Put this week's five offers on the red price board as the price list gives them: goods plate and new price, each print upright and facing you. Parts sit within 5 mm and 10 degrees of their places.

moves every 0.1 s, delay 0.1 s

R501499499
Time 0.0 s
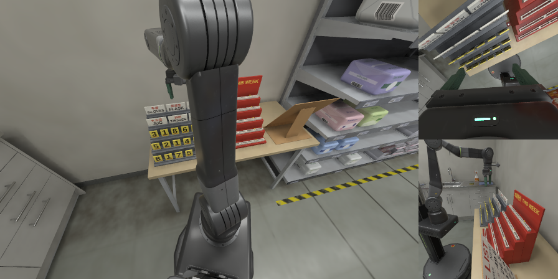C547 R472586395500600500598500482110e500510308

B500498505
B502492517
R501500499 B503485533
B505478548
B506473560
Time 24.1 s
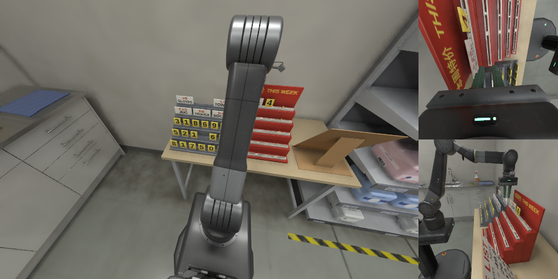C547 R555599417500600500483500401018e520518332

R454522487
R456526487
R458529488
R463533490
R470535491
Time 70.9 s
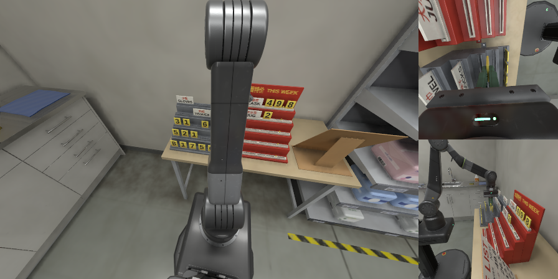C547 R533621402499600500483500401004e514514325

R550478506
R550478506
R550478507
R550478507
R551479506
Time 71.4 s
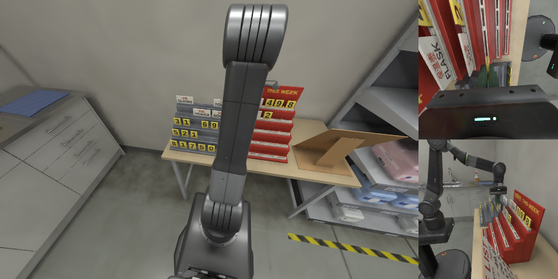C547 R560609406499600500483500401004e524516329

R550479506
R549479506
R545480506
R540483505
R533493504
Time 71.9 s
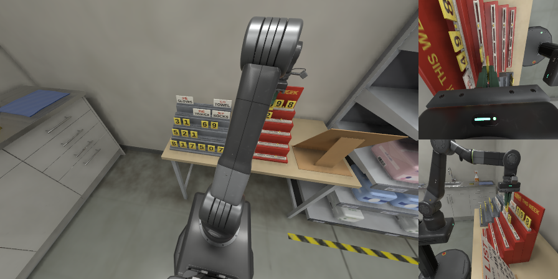C547 R586598409499600500483500401004e535522335

R526504503
R519520502
R513532501
R507537500
R502533500
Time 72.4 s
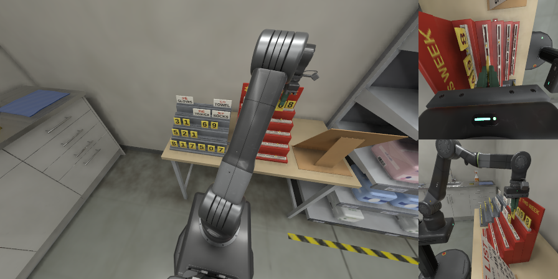C547 R598607411500600500483499401004e542527341

R500525499
R499516499
R499508499
hold
hold
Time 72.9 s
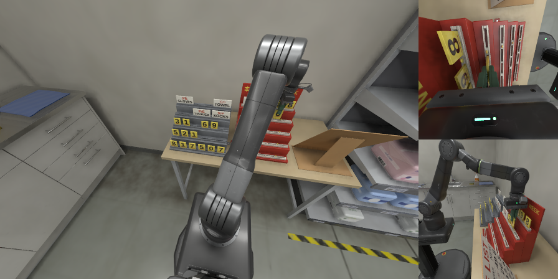C547 R598618411500600500483500401004e543529343

hold
hold
hold
R498499499
hold
R498499499
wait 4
R499498499
R499497500
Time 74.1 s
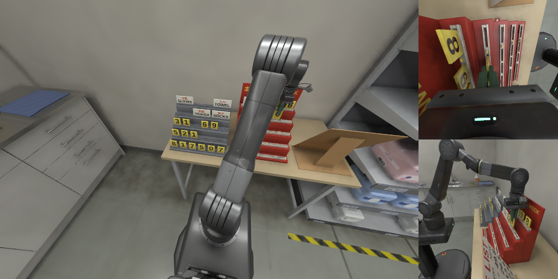C547 R598618411500600500483500401004e542529343

R499496500
R499498499
R499500499500500500514
hold
hold
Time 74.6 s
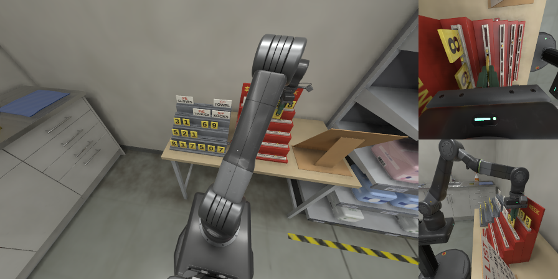C547 R598617411500600500483500401004e542529343

hold
hold
hold
hold
hold
hold
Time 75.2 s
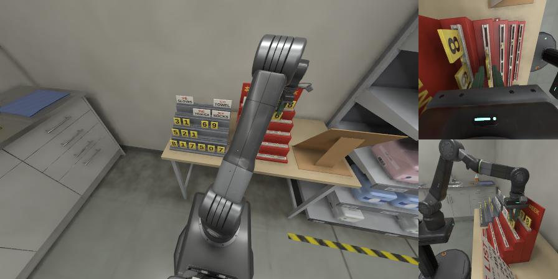C547 R598617411500600500483500401018e542529343

hold
hold
R499492499
R499485499
R496483498
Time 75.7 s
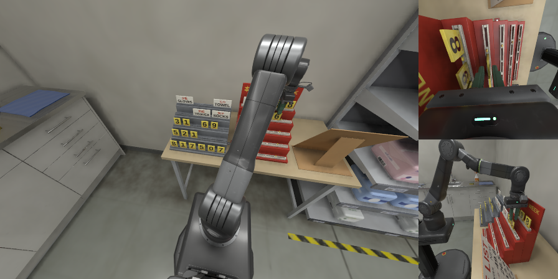C547 R598614411500600500483500401018e542528342

R491487497
R481494495
R470502493
R459506490
R452509488
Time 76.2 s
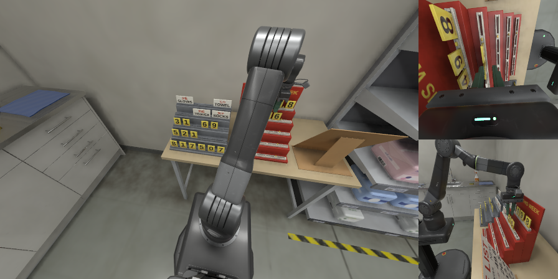C547 R586613408500600500483500401018e535523337

R448510488
R448511488
R448511488
R448511487
R448511487
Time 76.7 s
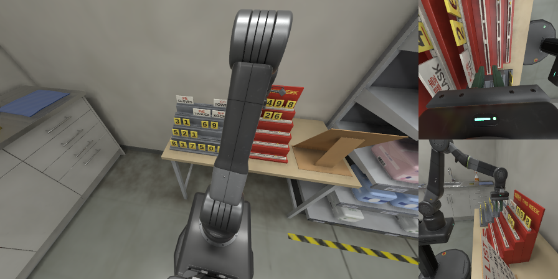C547 R558619402500600500483500401018e522516329

R448511488
R448511488
R448512487
R448512487
R449513488
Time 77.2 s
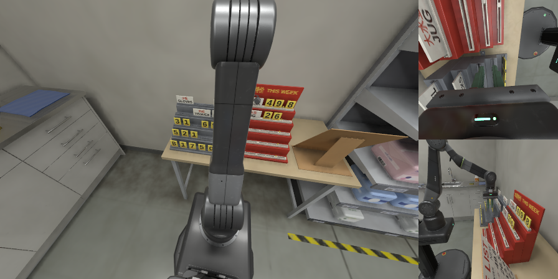C547 R530626396500600500483500401018e512513323

R450515488
R450517488
R451519488
R453522489
R456527490
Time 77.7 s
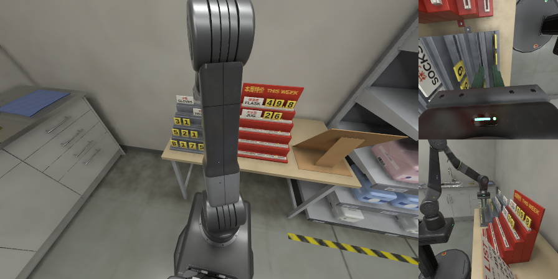C547 R503636390500600500483500401018e503514323

R461530491
R472531493
R482529495
R492522497
R497515499
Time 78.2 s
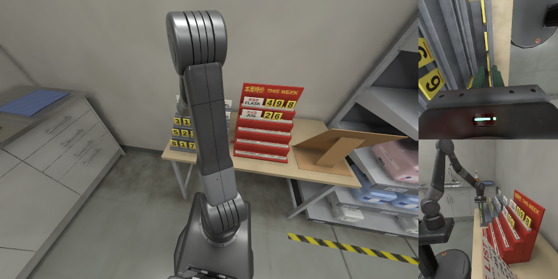C547 R490651387500600500483500401018e494518331

R500508499
hold
hold
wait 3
R502500500
hold
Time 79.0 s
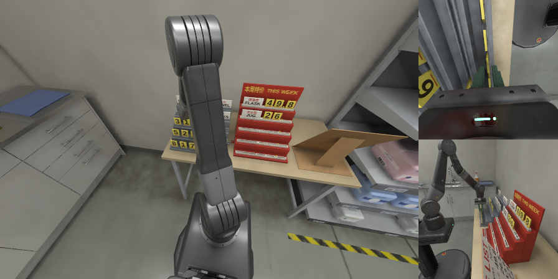C547 R490653387500600500483500401018e493519333

hold
hold
R501507498
R500516498
R500520499
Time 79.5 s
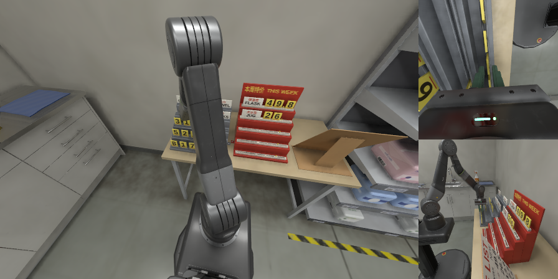C547 R490657386500600500483500401018e492521336

R500517500501500500482
R501511499
R501504499500500500500
hold
R500500499
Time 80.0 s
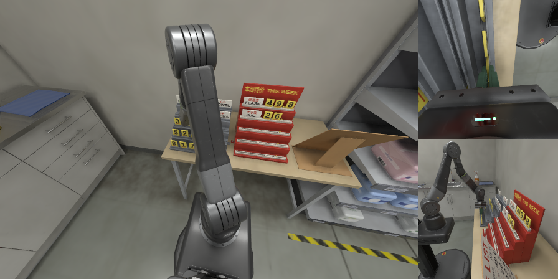C547 R490662387500600500483500401004e491524340

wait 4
R500492499
R501483499
R502470499
R505459500
R511453501
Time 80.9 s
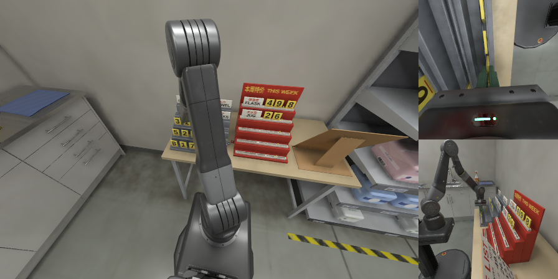C547 R490653387500600500483500401004e495518330

R519453502
R528456504
R535460505
R540465506
R543469507
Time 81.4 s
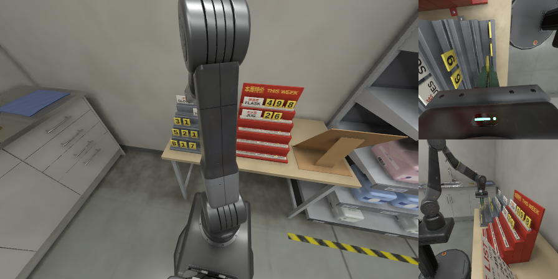C547 R504629389499600500483500401004e505511317

R546474507
R548478508
R550481508
R550483508
R551485508
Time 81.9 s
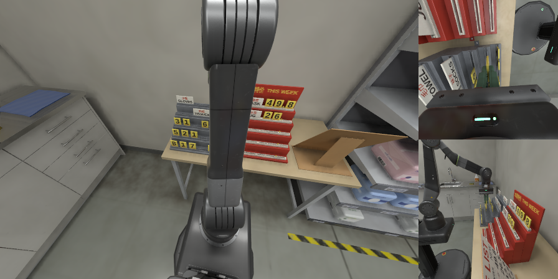C547 R529617393499600500483500401004e513511316

R551487509
R551488509
R551489508
R552489508
R552489508
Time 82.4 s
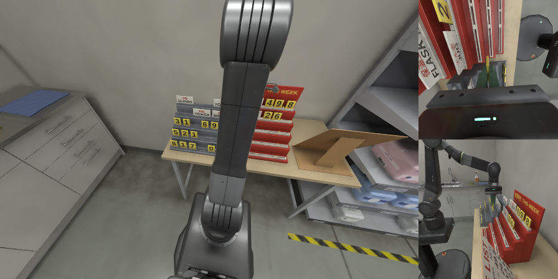C547 R557610398499600500483500401004e522514323

R551489508
R550489508
R551489508
R551489508
R550489508
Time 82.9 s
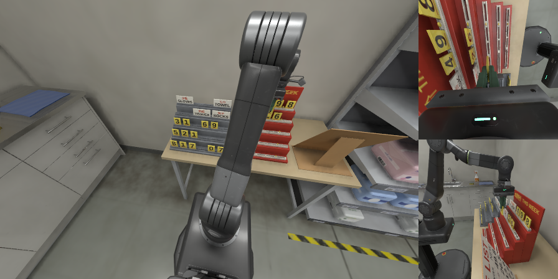C547 R585604403499600500483500401004e535520332

R549489507
R544494506
R538501505
R529512504
R521523503
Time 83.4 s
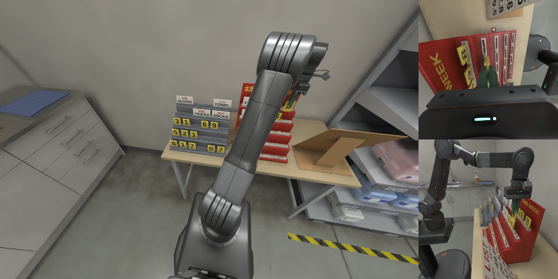C547 R609602407499600500483500401004e547530341

R512529502
R505529501
R501523500
R500516499
R499507499
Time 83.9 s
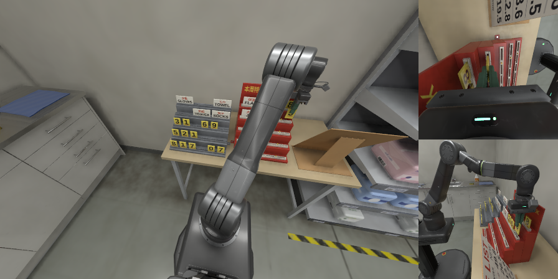C547 R614616408500600500483500401004e551534344

hold
R498499499
hold
hold
R498499499
R497501499
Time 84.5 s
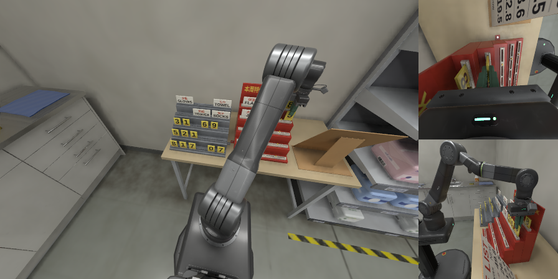C547 R614618408500600500483500401004e551534345

R497503500
R498504500
R499505499
R499505499
R499505499
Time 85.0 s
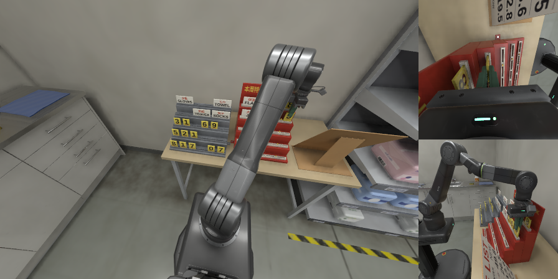C547 R614621408500600500483500401004e551534345

R499504499
R499502499
R499501499500500500514
hold
hold
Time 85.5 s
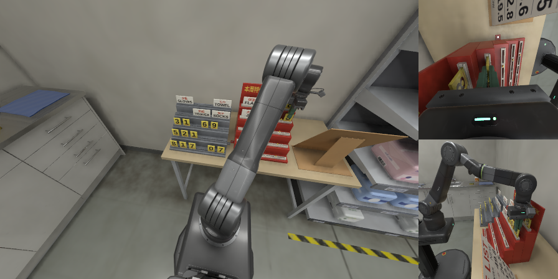C547 R614622408500600500483500401004e552535345

hold
hold
hold
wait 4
R497499499
hold
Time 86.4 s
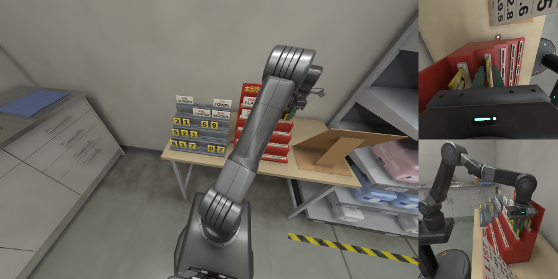C547 R613622408500600500483500401018e552535345

hold
hold
R499491499
R498482499
R497469499
R496461500
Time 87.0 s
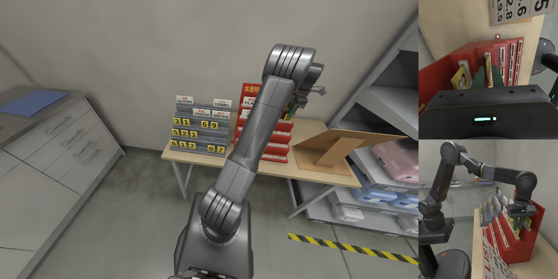C547 R613617408500600500483500401018e550533344

R491460502
R485465504
R476475506
R469485509
R459493512
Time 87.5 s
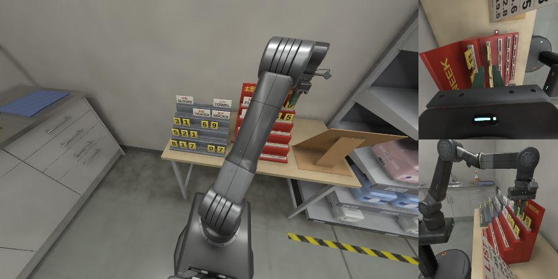C547 R605600411500600500483500401018e544528341

R452497514
R449497514
R449498514
R449498515
R448499515
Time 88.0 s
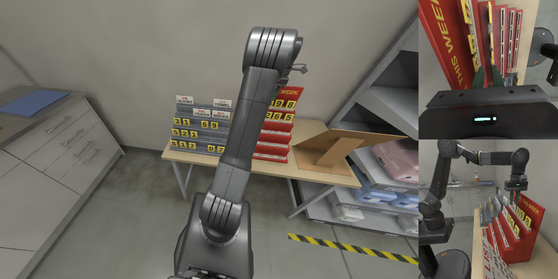C547 R580599419500600500483500401018e531524341

R449498515
R449498515
R449499515
R449500514
R450501514
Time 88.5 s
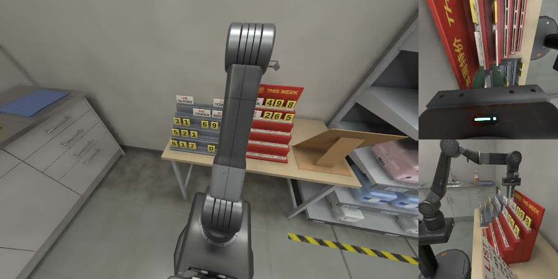C547 R552598427500600500483500401018e520523342

R450503515
R452506514
R455509513
R463512510
R473515508
